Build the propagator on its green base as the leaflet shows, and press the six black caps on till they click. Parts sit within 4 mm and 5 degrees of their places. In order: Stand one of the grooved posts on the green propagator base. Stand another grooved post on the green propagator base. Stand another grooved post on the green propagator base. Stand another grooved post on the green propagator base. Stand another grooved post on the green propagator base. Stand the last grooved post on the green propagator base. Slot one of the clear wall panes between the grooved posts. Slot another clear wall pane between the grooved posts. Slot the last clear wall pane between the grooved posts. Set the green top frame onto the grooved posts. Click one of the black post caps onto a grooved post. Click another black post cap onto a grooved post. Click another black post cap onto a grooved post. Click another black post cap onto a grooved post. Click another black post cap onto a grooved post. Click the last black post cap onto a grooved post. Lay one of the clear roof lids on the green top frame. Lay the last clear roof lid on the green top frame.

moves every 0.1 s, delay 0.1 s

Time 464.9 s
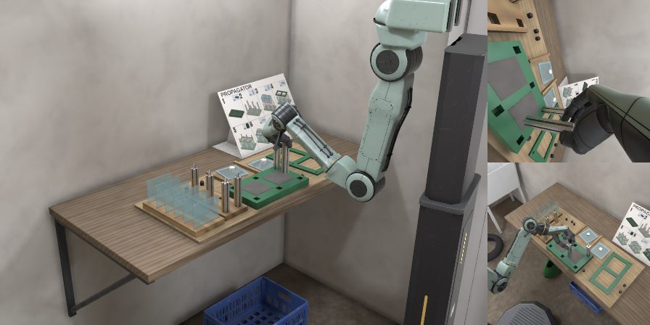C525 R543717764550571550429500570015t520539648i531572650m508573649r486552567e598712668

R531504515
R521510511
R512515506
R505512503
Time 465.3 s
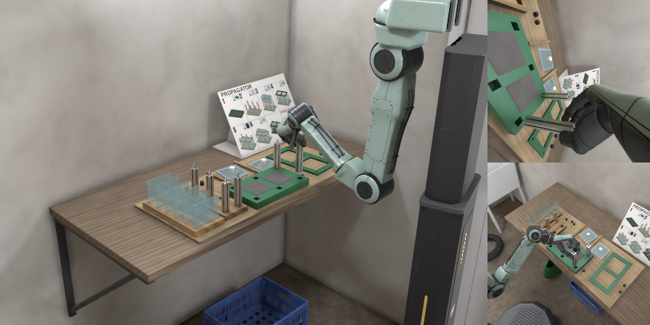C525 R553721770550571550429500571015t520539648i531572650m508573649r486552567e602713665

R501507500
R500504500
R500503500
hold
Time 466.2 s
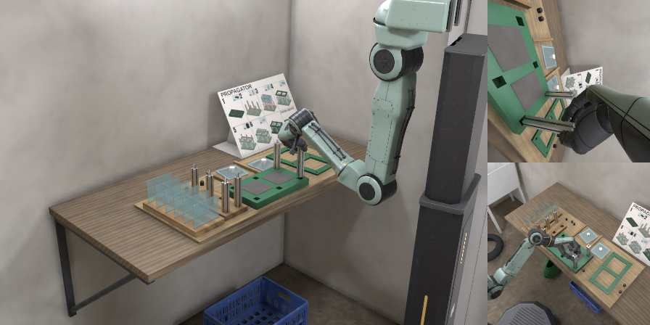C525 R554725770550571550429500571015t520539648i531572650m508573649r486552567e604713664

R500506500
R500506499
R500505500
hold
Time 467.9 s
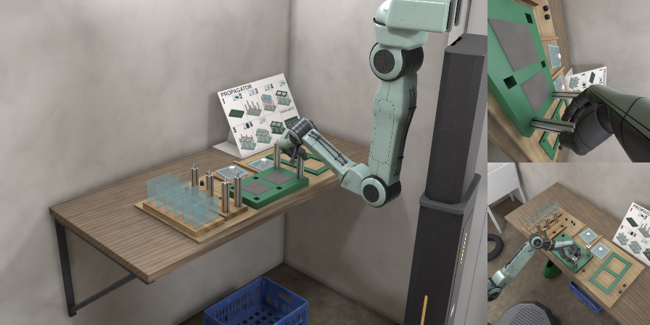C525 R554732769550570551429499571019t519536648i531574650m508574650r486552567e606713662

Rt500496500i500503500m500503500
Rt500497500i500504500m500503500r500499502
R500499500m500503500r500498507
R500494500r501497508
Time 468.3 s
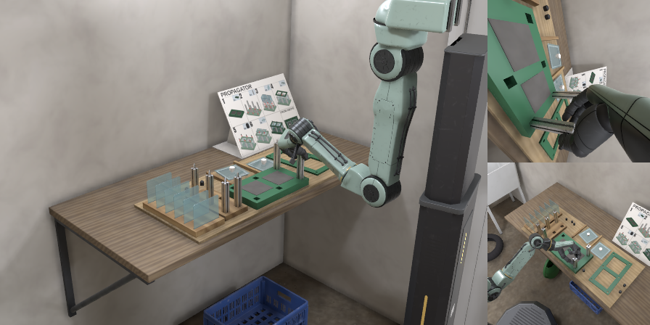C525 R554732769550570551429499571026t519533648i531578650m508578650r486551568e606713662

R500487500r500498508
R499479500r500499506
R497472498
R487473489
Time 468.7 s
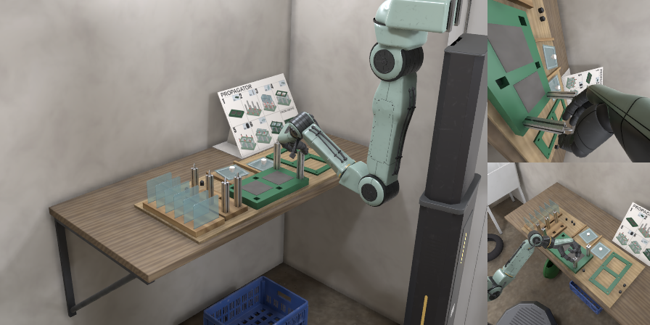C525 R553724769549571551429499571027t519533648i531579650m508580650r486548579e604713664

R475479478
R465488470
R461496466
R460500465
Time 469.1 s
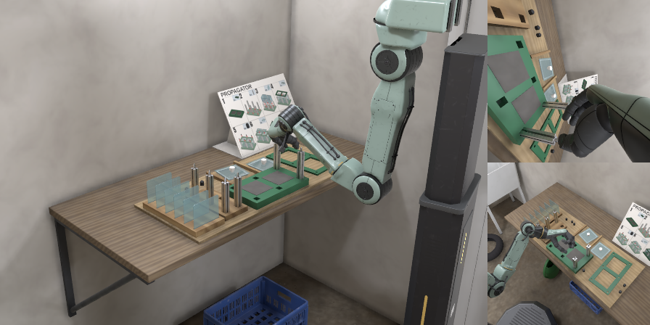C525 R539717757550570551429499571027t519533648i531579650m508580650r486548579e599712666

R460501465
R460500465
R459500464
R459500464
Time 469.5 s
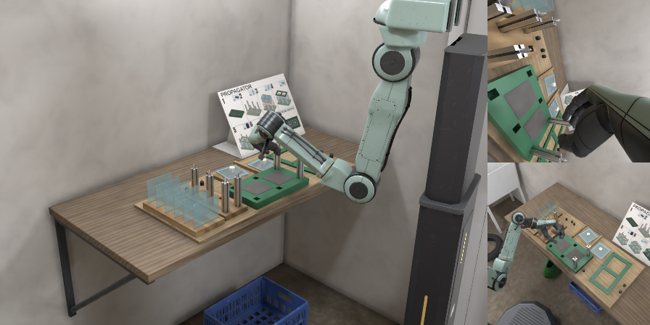C525 R524717743550570551429499571027t519533648i531579650m508580650r486548579e593712667

R460500465
R460501465
R461501465498500500500
R464504468
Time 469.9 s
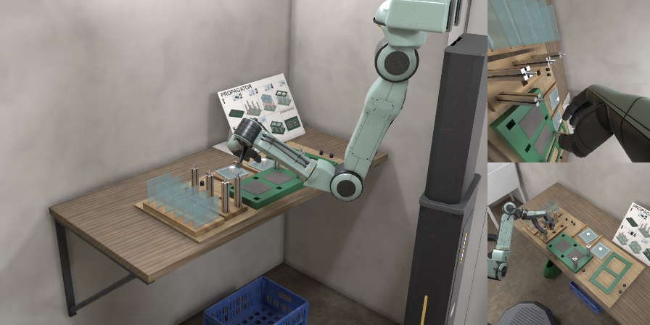C525 R504717726550570551429499571027t519533648i531579650m508580650r486548579e577708665

R469510473
R480520482
R491527492
R498526498
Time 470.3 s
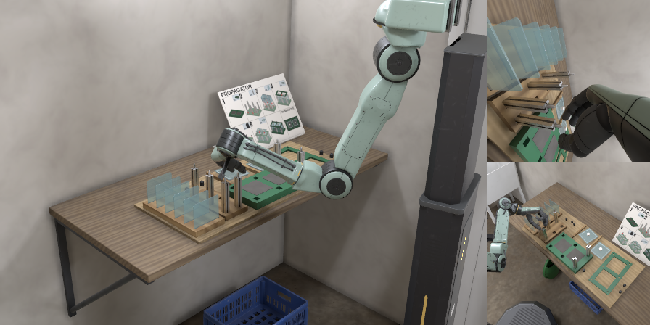C525 R495726717550570550429500571027t519533648i531579650m508580650r486548579e572707663

R500521500
R500516500
R501510500
R501505500
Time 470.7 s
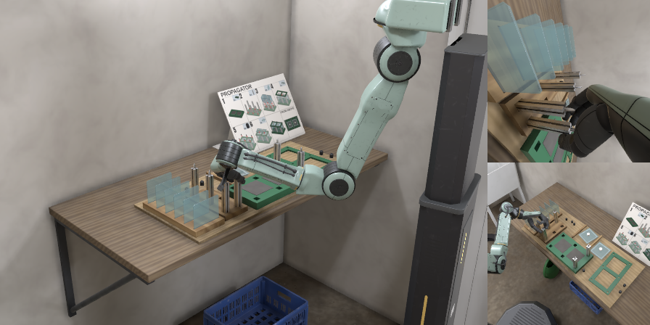C525 R495733717550571550429500571027t519533648i531579650m508580650r486548579e573707663

hold
hold
hold
R500501501t500503500i500497500m500497500
R500502501t500504500i500496500m500496500
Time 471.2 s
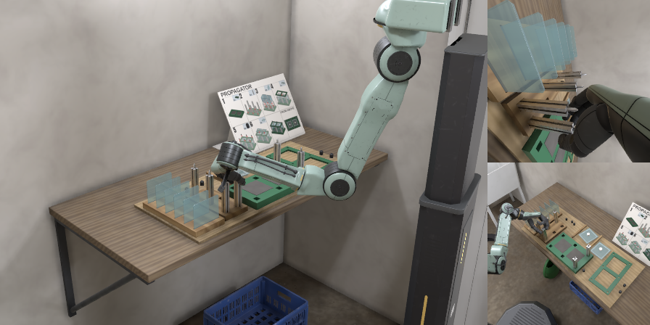C525 R495733717550571550429500571027t519533648i531579650m508580650r486548579e574707663

Rt500504500i500496500m500496500
Rt500503500i500496500m500496500
Rt500503500i500496500m500496500
Rt500499500i500495500m500495500
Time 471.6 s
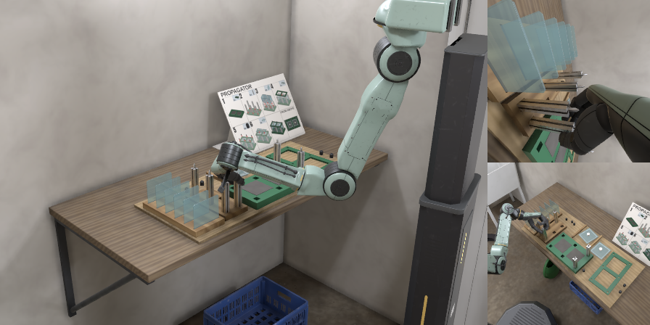C525 R495734717550571550429500571018t519537648i531574650m508574650r486548579e574707663

Rt500502500i500499500m500499500
Rt501509498i499498499m500498499r500500498
Rt502516496i499496498m500497498r500500496
Rt502515495i499494497m500494497
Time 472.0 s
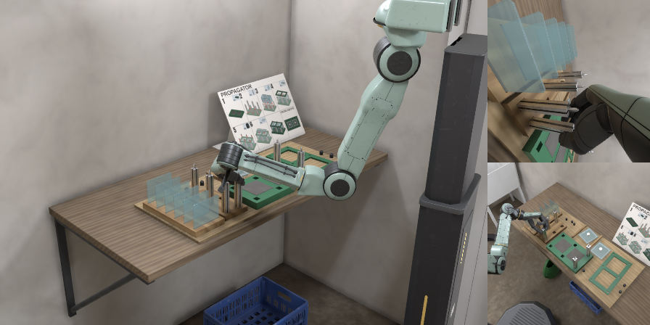C525 R495734717550571550429500571016t520538649i531573650m508573650r486548578e574707663

R500499500t501515496i499491498m500492497r500500496
R500494500t501514496r500500497
R500487500r500501497
R501478502m499493497r500501497
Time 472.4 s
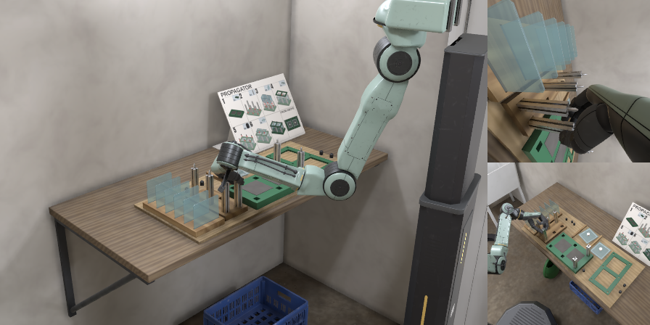C525 R495732717550571550429500571015t520539648i531572650m509573650r486548573e573707663

R502472507
R507475522r500501497
R512482538
R515489548
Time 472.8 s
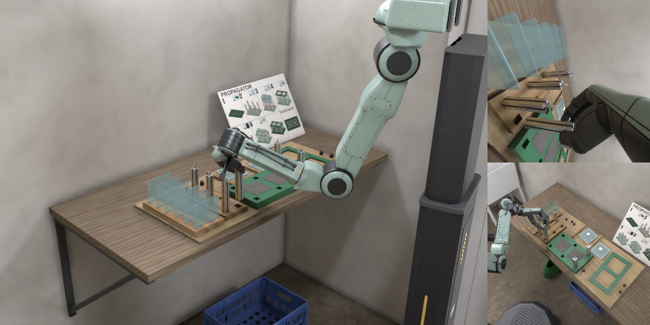C525 R497721724550571550429500571015t520539648i531572650m508573650r486550569e572707666

R516493551r500502498
R517495551
R516496550
R515496547
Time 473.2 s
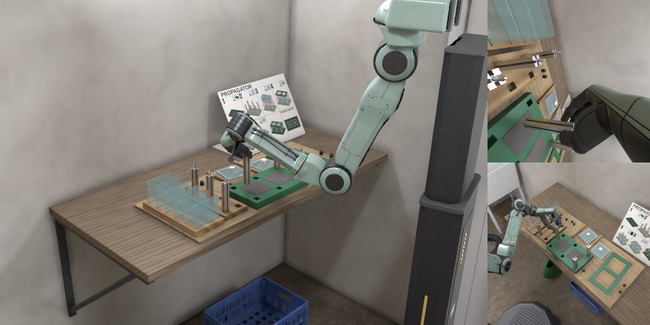C525 R504718747550571549429501571015t520539648i531572650m508573650r486552567e574707673

R514496544
R511499538
R509504531
R507510521
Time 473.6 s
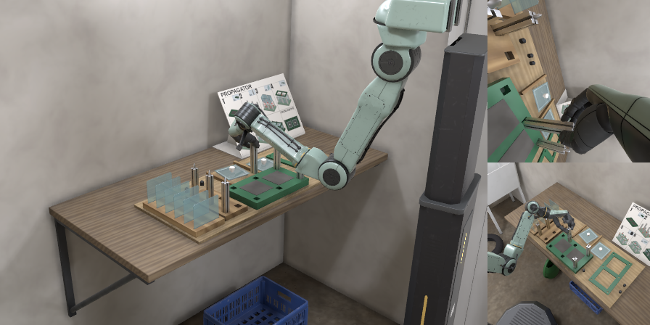C525 R510718765550571549430501571015t520539648i531572650m508573650r486552567e574706679

R504514512
R501512505
R500507501
R500504499
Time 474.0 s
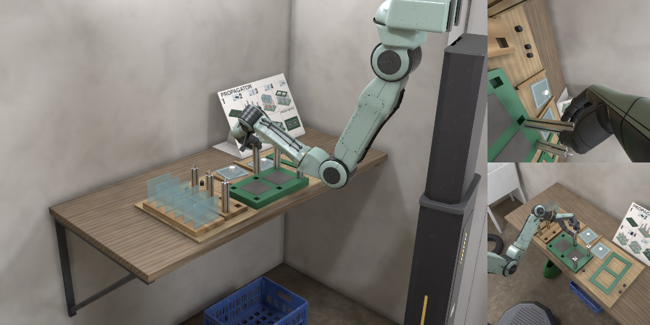C525 R511723770550571550429500571015t520539648i531572650m508573650r486552567e576706680

R500503499
hold
hold
hold
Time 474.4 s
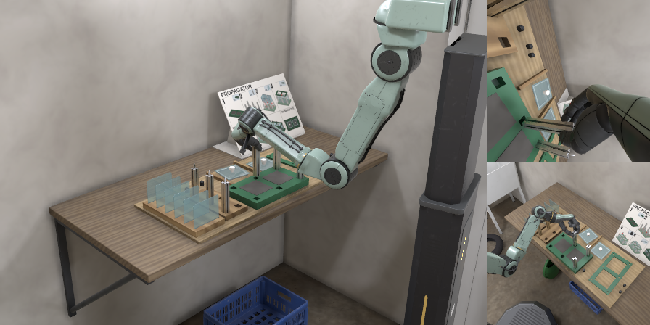C525 R511724770550571550429500571015t520539648i531572650m508573650r486552567e576706679

R499502500
R498505500
R498507500
R499507500
R500507499
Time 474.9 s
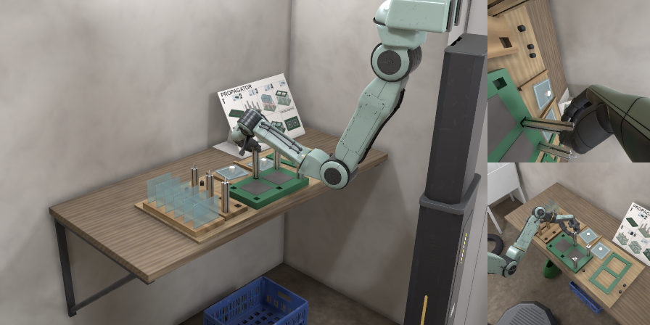C525 R511726770550571550429500571015t520539648i531572650m508573650r486552567e576706679

R500505499
hold
hold
hold
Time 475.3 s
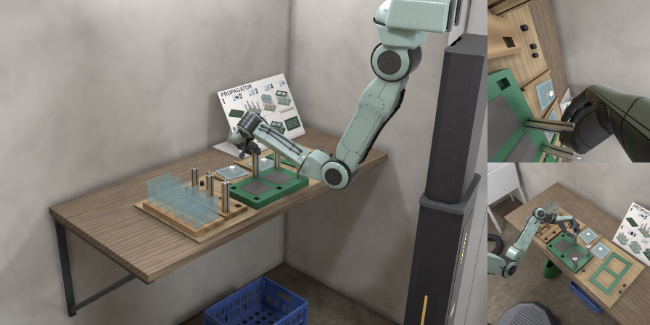C525 R510728770550571550429500571015t520539648i531572650m508573650r486552567e577707679

R501503500500499501500
R502507500
R503509500500500502500
R503509500t501511497i499494498m500495498
R501506500501500501500t500504499i500498499m500498499
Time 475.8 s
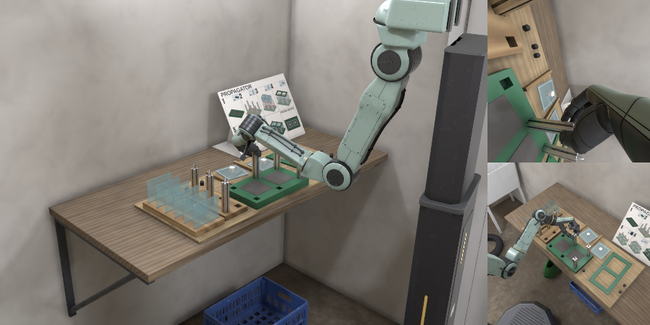C525 R511731770548572550429499570015t520539648i531572650m508573650r486552567e579707678

R500503500t500499500i500501500m500501500
hold
Ri500501500m500501500
Rt500499500i500501500m500501500
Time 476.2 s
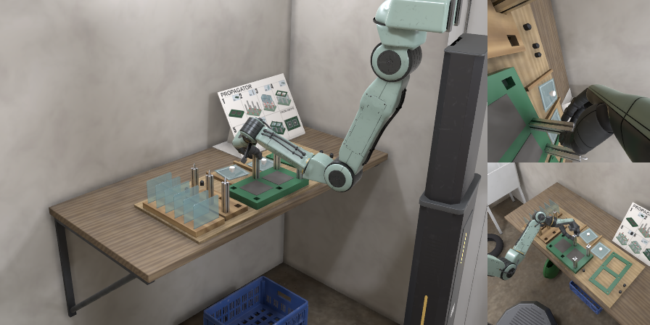C525 R511732770548572551429497570018t519537649i531574650m508575650r486552567e579708678

Rt500497500i500503500m500503500
Rt500494500i500507500m500505500r500498503
Rt500496500i500505500r500497507
Rt500499500r500497508
R500499500r500499507
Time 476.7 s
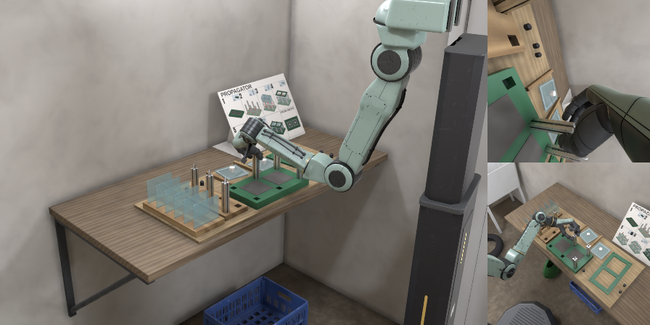C525 R511732770548572551429498570029t519532649i531580650m508579650r486549572e579708678

R500494500r500500505
R500487500
R500479500r500500502
R497472498
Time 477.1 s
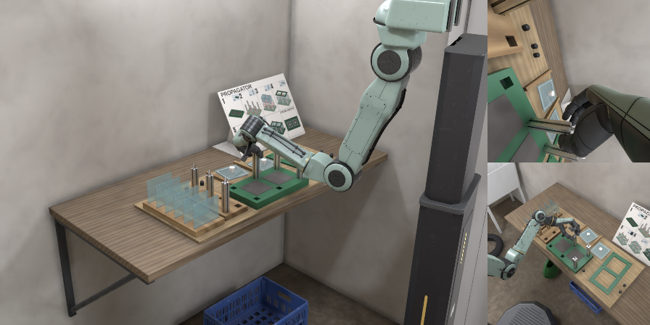C525 R512729770548572551429498570028t519533649i531580650m508580650r486549579e578707678

R485473491
R472478483
R462487477
R457496473499500499500
